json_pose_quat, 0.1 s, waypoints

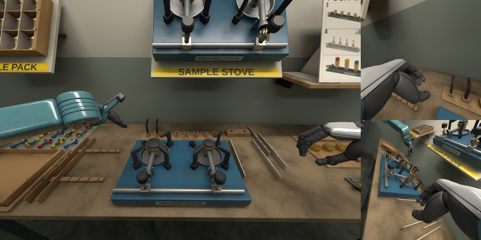R 432 -357 180, 10 23 -97, 67 71 24, 22, tips 15 28 124, 21 65 125, 4 66 126. L 625 244 156, 43 -31 -85, -67 -74 -7, 27, tips 15 -26 124, 22 -67 125, 4 -68 125. Base. Head 0 33. Camera 212 0 437, 84 0 -54, 0 -100 0
{"right": {"position": [0.432, -0.357, 0.180], "rotation": [0.004, 0.361, 0.924, 0.128], "gripper": 0.022, "thumb": [0.015, 0.028, 0.124], "index": [0.021, 0.065, 0.125], "middle": [0.004, 0.066, 0.126]}, "left": {"position": [0.625, 0.244, 0.156], "rotation": [0.065, 0.893, -0.356, 0.267], "gripper": 0.027, "thumb": [0.015, -0.026, 0.124], "index": [0.022, -0.067, 0.125], "middle": [0.004, -0.068, 0.125]}, "base": [0.000, 0.000, 0.000], "head": [0.000, 0.571]}

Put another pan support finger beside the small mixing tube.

{"right": {"position": [0.408, -0.385, 0.181], "rotation": [0.041, 0.357, 0.925, 0.122], "gripper": 0.023, "thumb": [0.015, 0.027, 0.125], "index": [0.021, 0.066, 0.126]}, "left": {"position": [0.678, 0.209, 0.145], "rotation": [0.043, 0.927, -0.165, 0.333], "thumb": [0.015, -0.025, 0.124]}, "base": [0.000, 0.001, -0.001], "head": [-0.002, 0.572]}
